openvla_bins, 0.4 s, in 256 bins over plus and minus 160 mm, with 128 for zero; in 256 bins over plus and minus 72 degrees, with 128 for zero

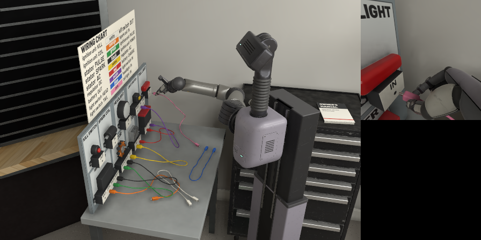R -126 -147 2067, -72 53 45, 18 -48 86, 2, tips 15 29 104, 15 49 106, 6 38 53, -8 36 47. Base. Camera 1122, -1 -87 -49

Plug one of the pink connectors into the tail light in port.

128 128 128 128 128 128 0 128 127 128 128 130 129 128 128 128 128 128 128 128 128 128
